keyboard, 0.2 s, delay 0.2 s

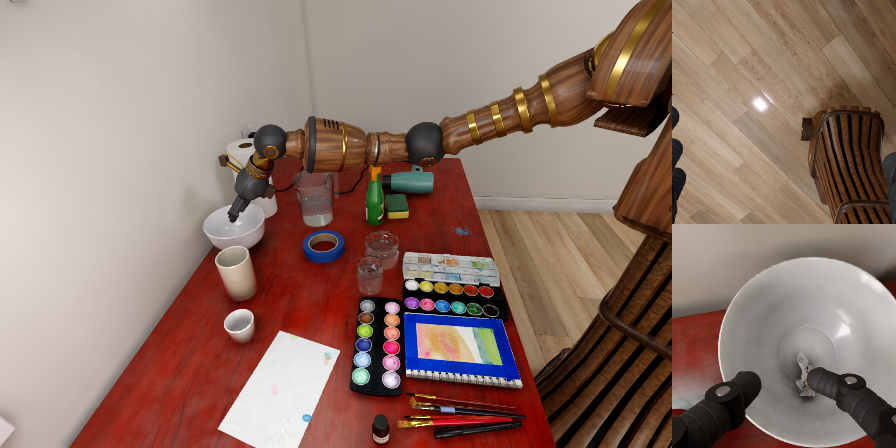R -283 457 713, -54 83 13, 25 1 97, 29, tips 0 -24 145, 23 100 131, 0 23 146, -23 100 131. L 541 269 -115, 0 100 0, -59 0 81, 126, tips 0 76 145, 23 -74 147, 0 -74 147, -23 -74 147. Camera 1338, -4 58 81, 100 6 0

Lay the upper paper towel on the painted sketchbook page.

R> d21 r11 s44 k3 e1 l3
